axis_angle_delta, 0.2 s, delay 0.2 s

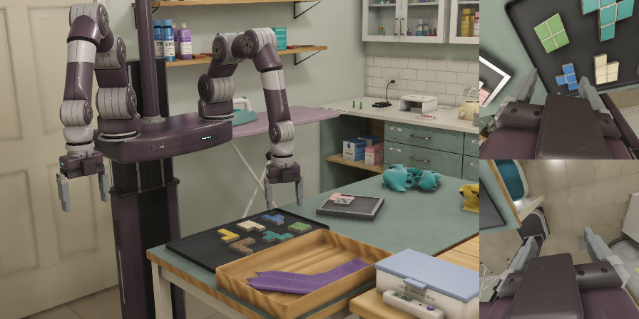R 323 -434 196, 0 0 -100, 0 -100 0, 94. L 415 160 67, 1 1 -100, -47 -88 -1, 84. Base. Camera 1657 -1014 656, -75 61 -25, 64 77 -4

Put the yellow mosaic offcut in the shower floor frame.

right position: 0.0 0.0 0.0; rotation: 0.39 -0.92 0.03 0.1
left position: -0.3 -11.5 0.0; rotation: -0.06 0.01 1.00 15.7
